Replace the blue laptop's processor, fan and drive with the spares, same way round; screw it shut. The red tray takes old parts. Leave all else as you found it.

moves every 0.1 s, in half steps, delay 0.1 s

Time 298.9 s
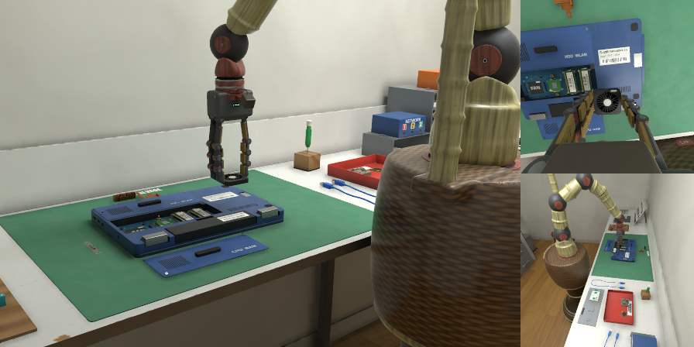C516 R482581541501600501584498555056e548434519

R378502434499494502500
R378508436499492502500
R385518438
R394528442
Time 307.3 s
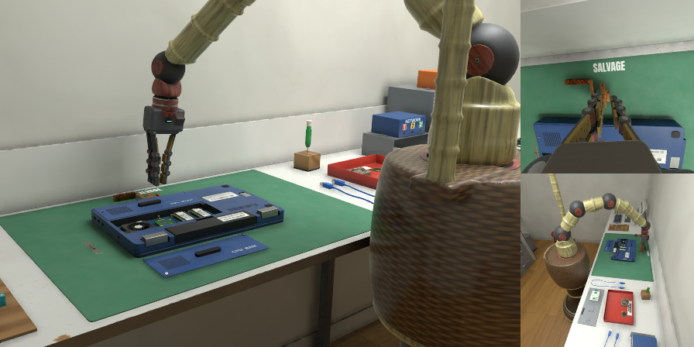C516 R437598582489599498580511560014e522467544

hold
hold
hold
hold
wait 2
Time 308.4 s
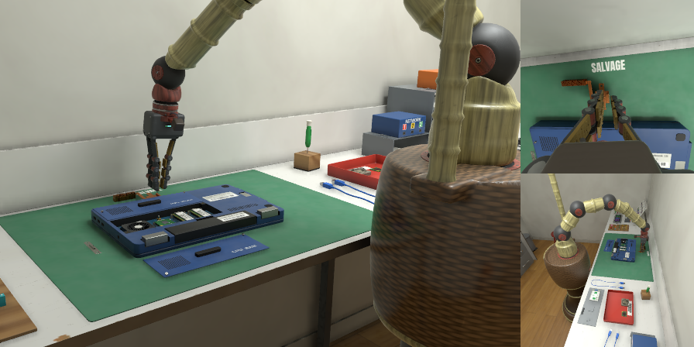C516 R437601581489599498581510558014e521469544

R504524499
R506514499
hold
hold
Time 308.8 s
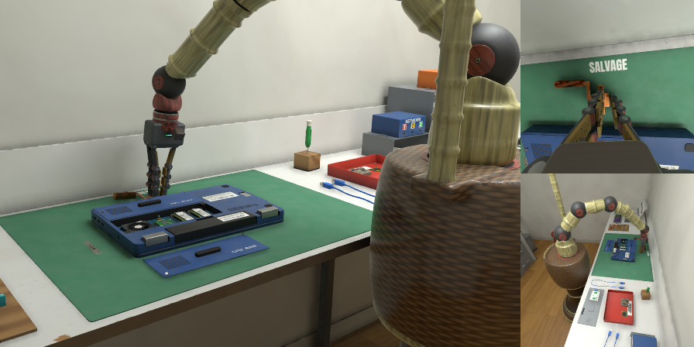C516 R437606581488599498580511559014e519472545

R502502500500500500485
hold
hold
hold
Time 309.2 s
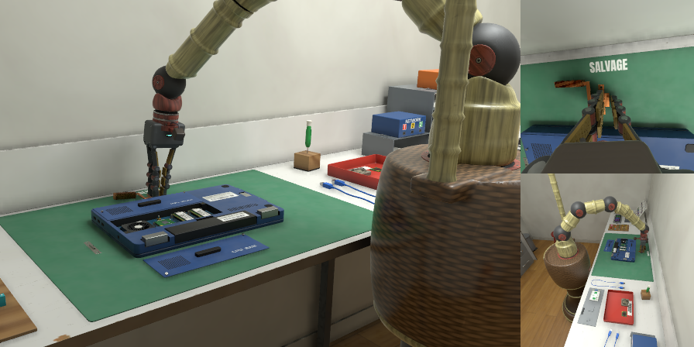C516 R437606581488599498580511559012e519472545

hold
hold
hold
hold
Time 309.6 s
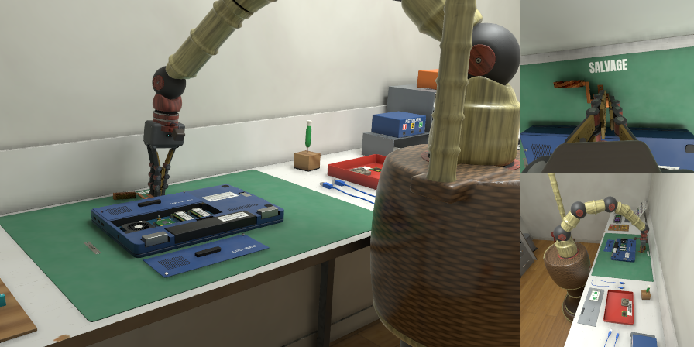C516 R437606581488599498580511559004e519473545

R504500499500500500500
hold
hold
hold
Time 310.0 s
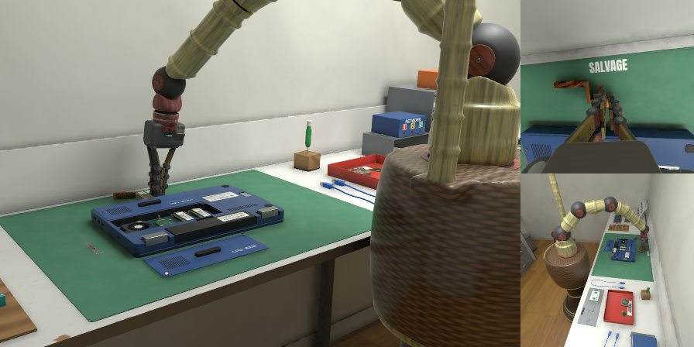C516 R437606581488599498580511559003e519473545

R504482499
R504462499
R502430500
R505414495
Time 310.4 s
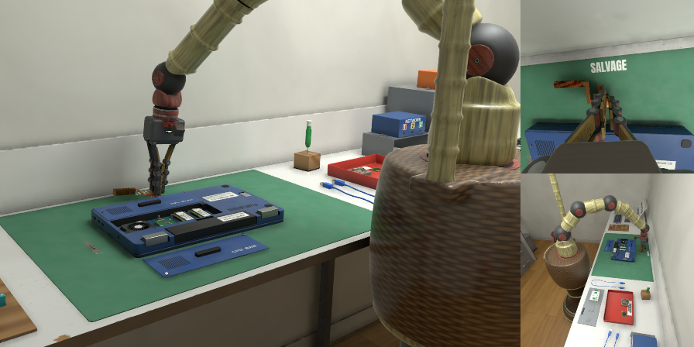C516 R437602581488599498580511559003e520470544

R509418477500500498500
R517440449
R525462414501500494500
R531476386502500491500
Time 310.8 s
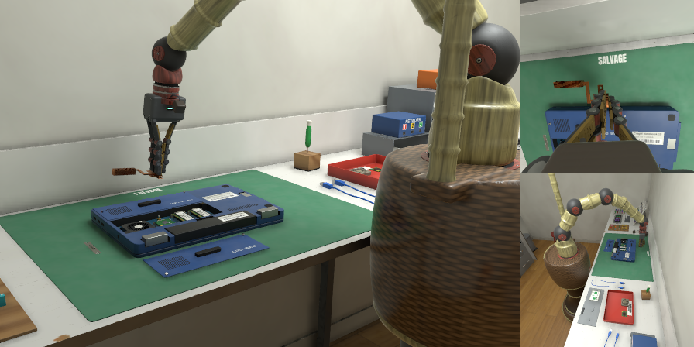C516 R439588574489599498580510559003e524459540

R538486370502500489500
R541492365500500490500
R541500367500498490500
R537508376500498490500
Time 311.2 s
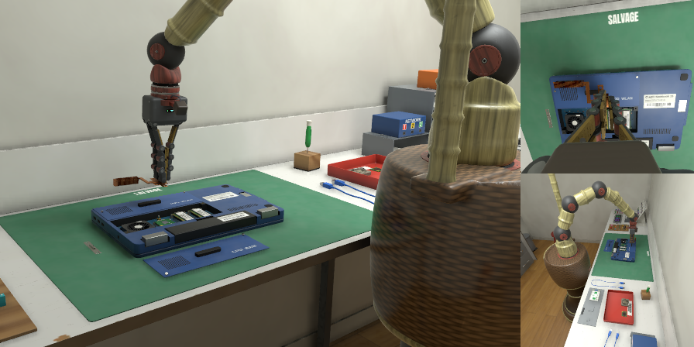C516 R446586551495600500581504559003e527450526

R532522398500500492500
R522532425
R515536458
R507528486
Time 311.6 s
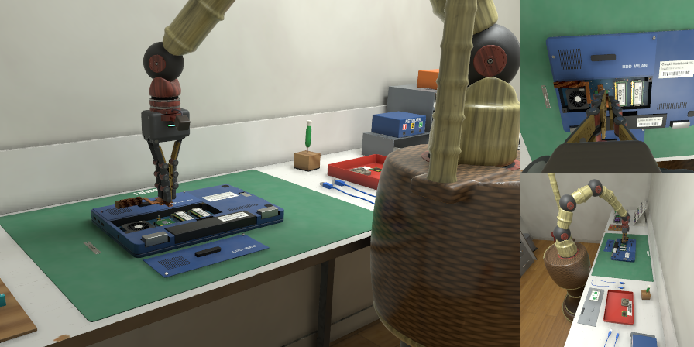C516 R452592528501600501580499559003e527449515

R502512500
hold
R502496500
hold
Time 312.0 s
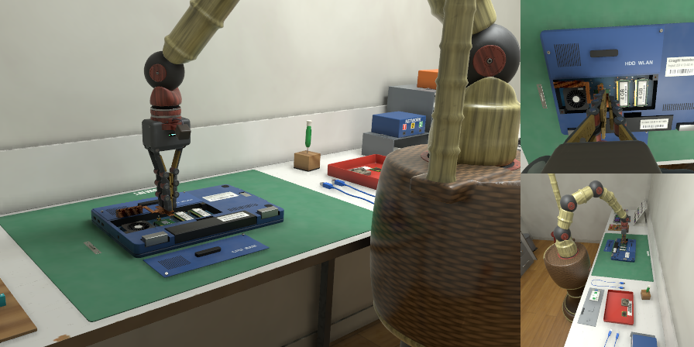C516 R452595527500600500581500559003e525451515

hold
hold
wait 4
R504500499
R504504499
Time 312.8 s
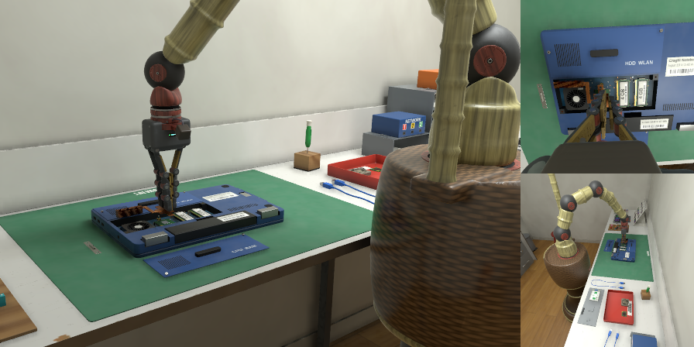C516 R452595527500600500580500559003e525451515

R504506499500498502500
R502506500
R504506499
R504506499
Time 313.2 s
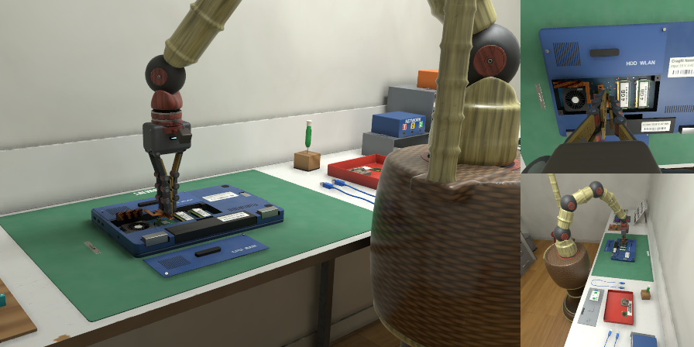C516 R452597527500600500580500560003e525452515

R504506499
R502508500
R502508501
R502506501
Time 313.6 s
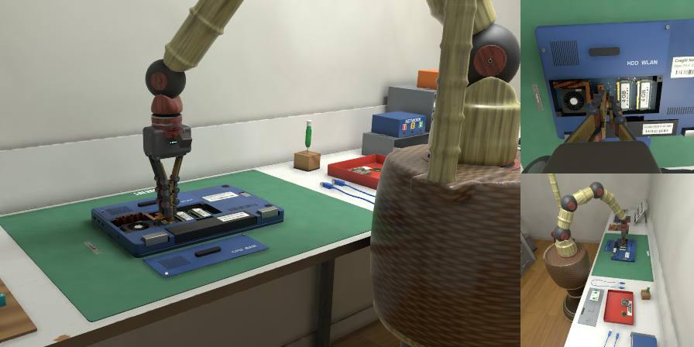C516 R452599527500600500580500560003e524453515

R504504499
R504504499
R504502499
hold
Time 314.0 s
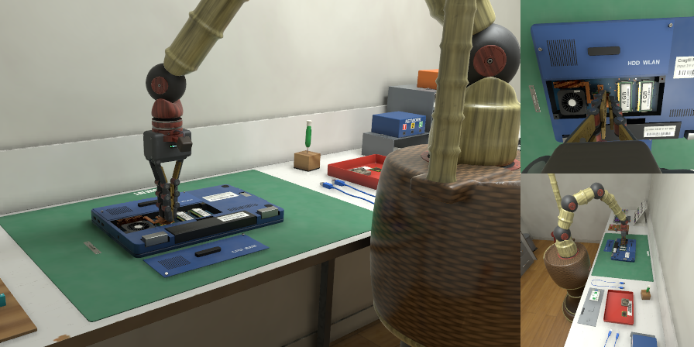C516 R452601527500600500580500560003e523454515

R502496500
hold
hold
R502496500500500500510
R502496500500500500507
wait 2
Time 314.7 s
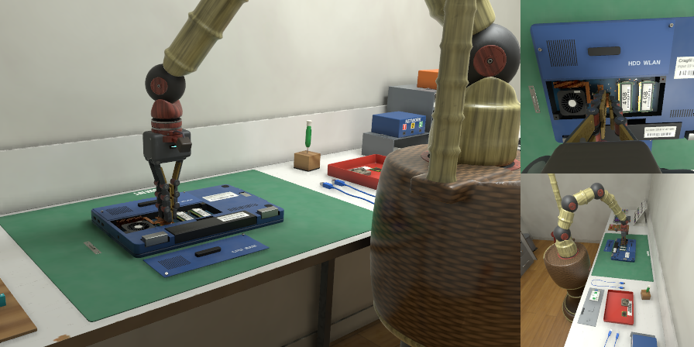C516 R452601527500600500580500560007e523455515

hold
R504500499
hold
hold
hold
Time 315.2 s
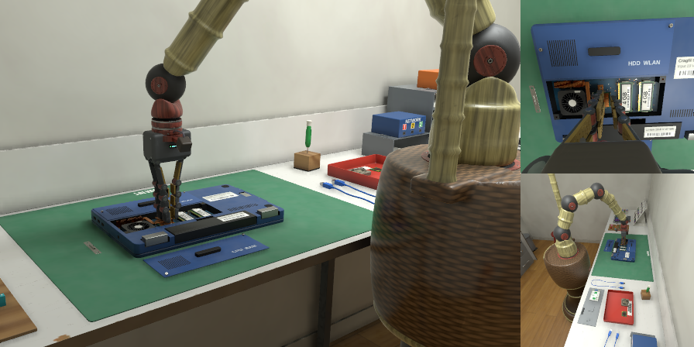C516 R452601527500600500580500560013e523455515

hold
R504480499500500500517
R501462498500498500500
R488446491500486500500
R474448477500468500500
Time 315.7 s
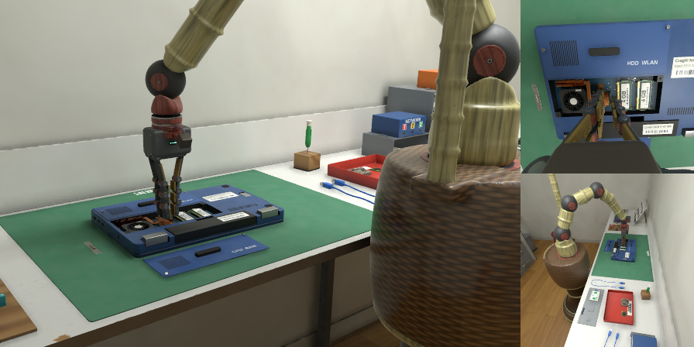C516 R452598527500600500580500560013e524452515

R445460457500434500500
R425474441500404498500
R414488432500388498500
R412496432498384500500
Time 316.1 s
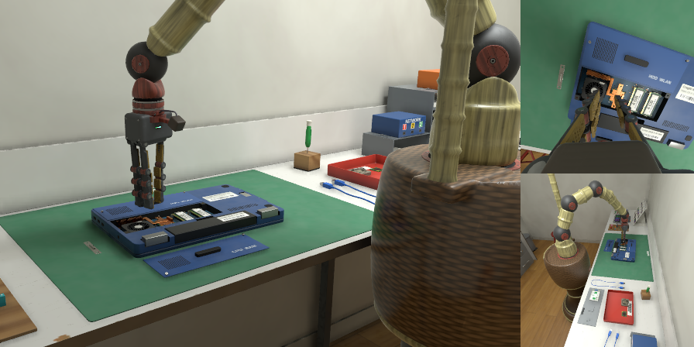C516 R444590521500600500555500583030e521453510

R415500434499382502500
R419504435499388502500
R432518444499410502500
R449532458499438502500
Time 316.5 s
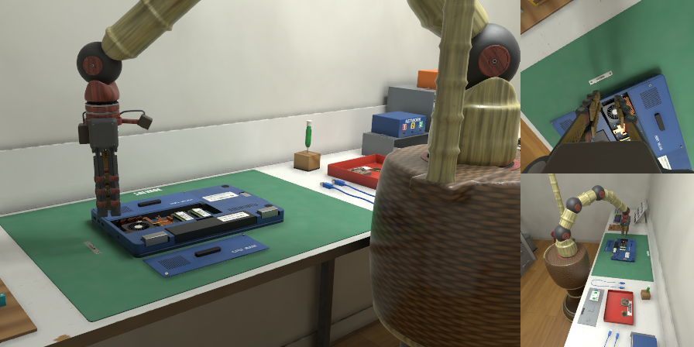C516 R423590505501600500466500594030e512463503

R474536477499468502500
R492528494499488502500
R504514501
hold
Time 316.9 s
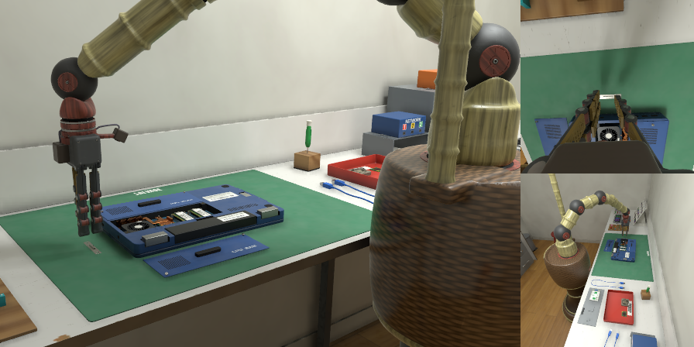C516 R416598499501600500440501580030e506473500

hold
hold
hold
hold
hold
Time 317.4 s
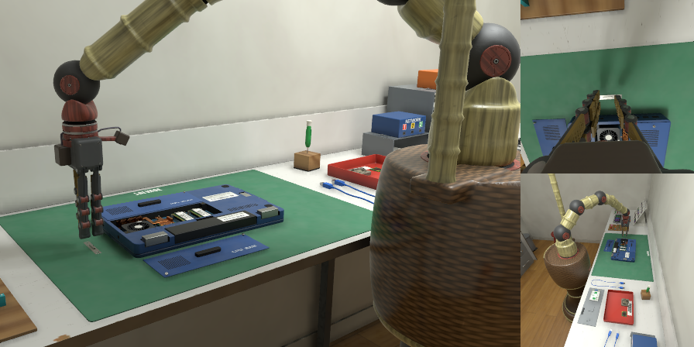C516 R416599499500600499440500580030e506473500

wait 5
R504508501500502500500
R506520501502504500500
R506532501502502500500
R502534500500498500500
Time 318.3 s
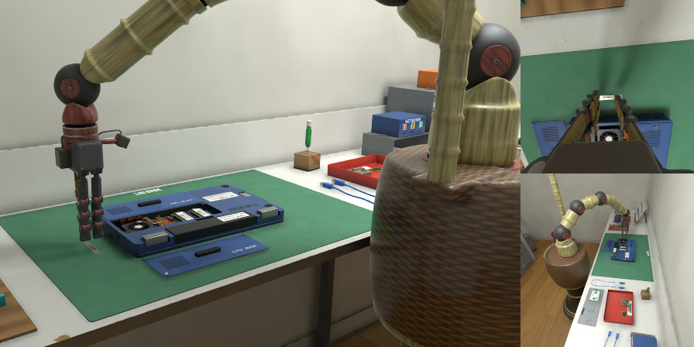C516 R416601499500600500441500581030e505475500

R502526500
R502512500
R504502499
hold
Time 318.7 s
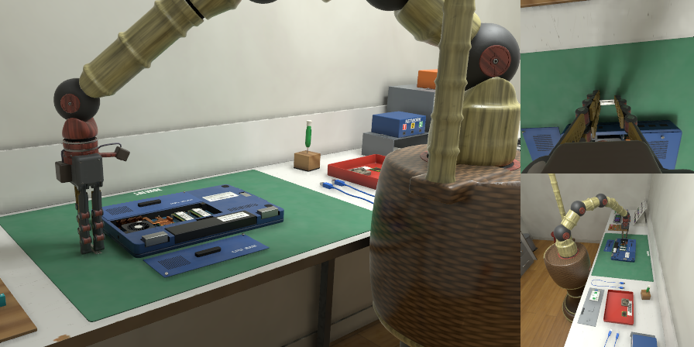C516 R416607499501600500441500581030e504479500

hold
R504500499500500500470
hold
hold
hold
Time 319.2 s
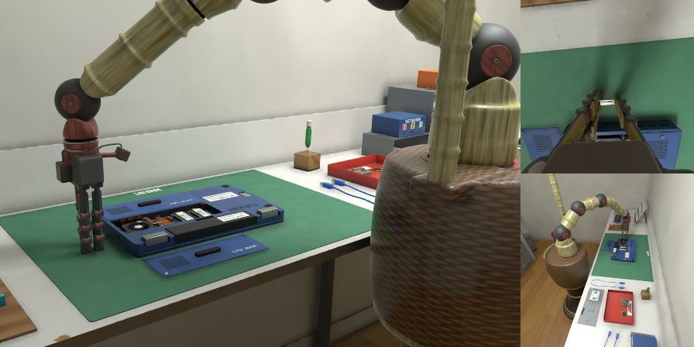C516 R416607499500600500441500581028e504479500

R506500499
hold
hold
hold
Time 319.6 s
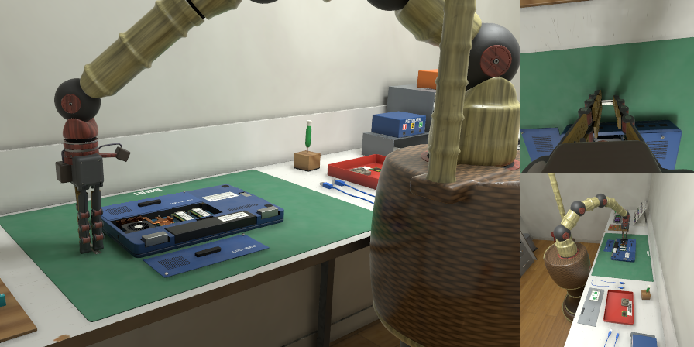C516 R416607499500600500441500581023e504479500

hold
hold
hold
hold
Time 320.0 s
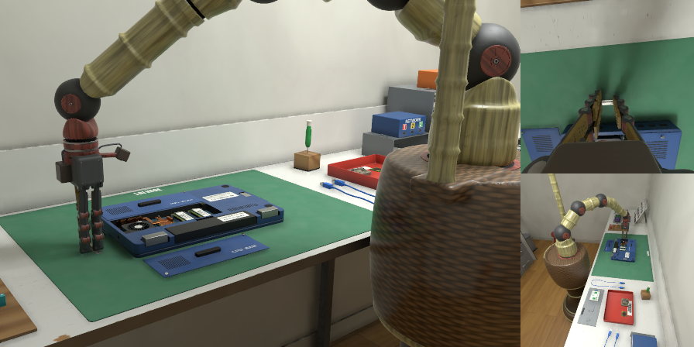C516 R416607499500600500441500581022e504479500

R506484499
R506466499
R502438500
R507424503
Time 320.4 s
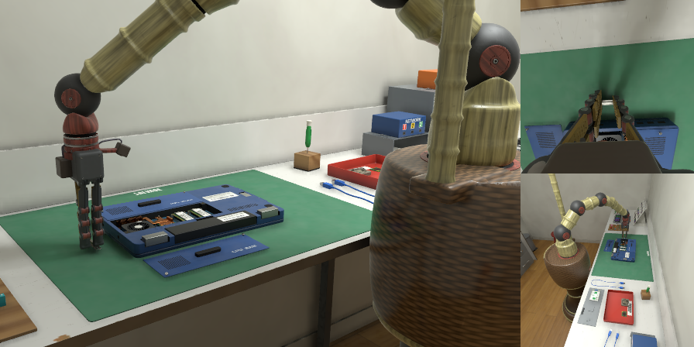C516 R416603499500600500441500580022e505476500

R520428514
R542448529
R569468552
R592478567
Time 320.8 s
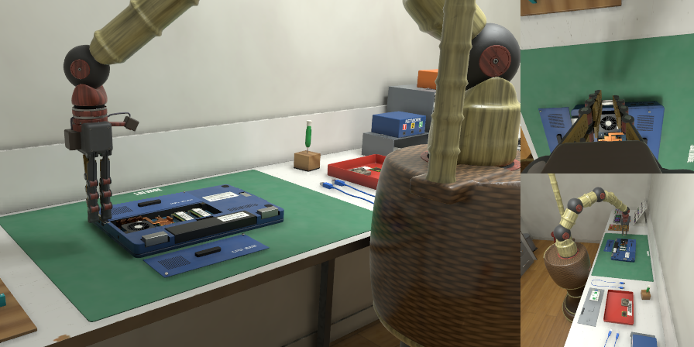C516 R422591503500600500441500581022e510466502

R605490574
R603498573
R586512562
R566520546
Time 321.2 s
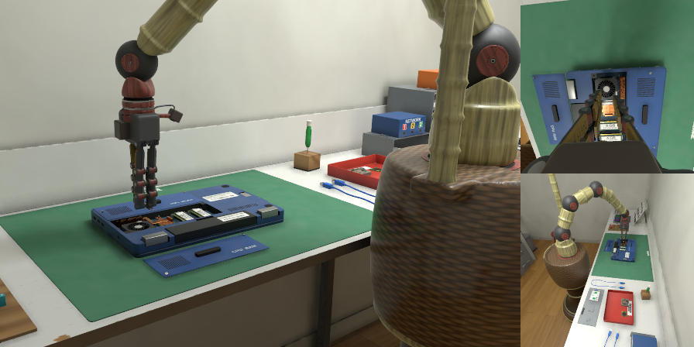C516 R442590519499600500441500581022e521453509

R539524528
R519520512
R507510503
hold
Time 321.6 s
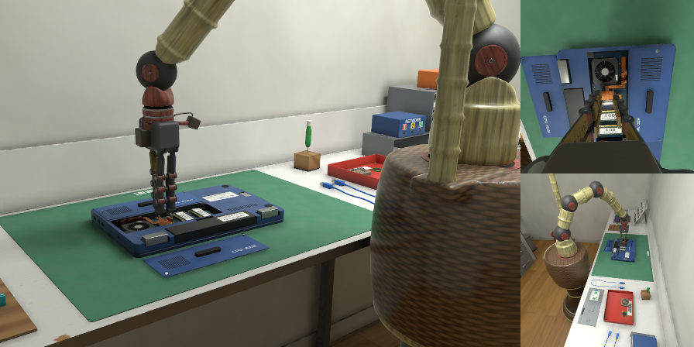C516 R449595524500600500441500580022e523452513

hold
hold
hold
hold
hold
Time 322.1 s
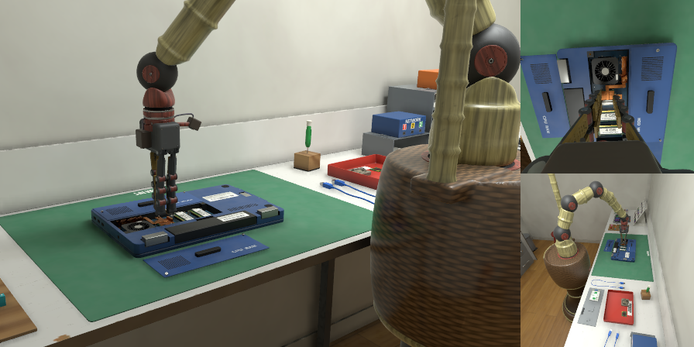C516 R449595524500600500441500581022e523452513

R502496500
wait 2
R502508500
R502518500
R504522499
R504514499
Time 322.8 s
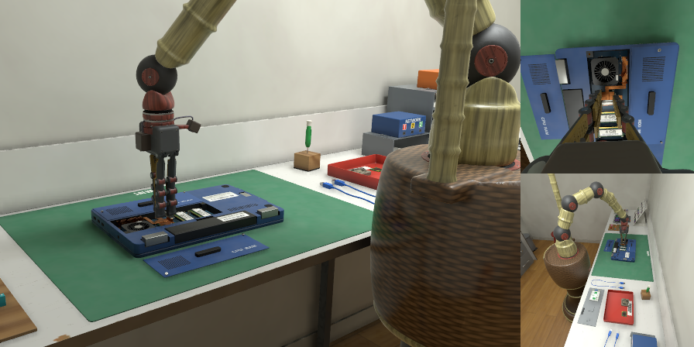C516 R449597524501600500441500581022e522454513

R504510499
R504506499
R506508499
R508512500
